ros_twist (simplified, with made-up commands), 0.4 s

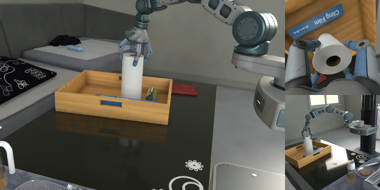R 718 -330 231, 19 -6 -98, 46 -88 14, 101, tips 0 -60 157, 59 0 158, 0 60 158, -61 0 158. Camera 331 920 525, 23 -91 -35, -96 -28 7

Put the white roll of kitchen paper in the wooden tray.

twist: {linear: {x: 0.000, y: 0.001, z: -0.015}, angular: {x: 0.00, y: 0.00, z: 0.00}}
gripper: {position: 0.086}
thumb: {thumb_x: 0.000, thumb_y: 0.000, thumb_z: 0.000}
index: {index_x: 0.000, index_y: 0.000, index_z: 0.000}
middle: {middle_x: 0.000, middle_y: 0.000, middle_z: 0.000}
ring: {ring_x: 0.000, ring_y: 0.000, ring_z: 0.000}
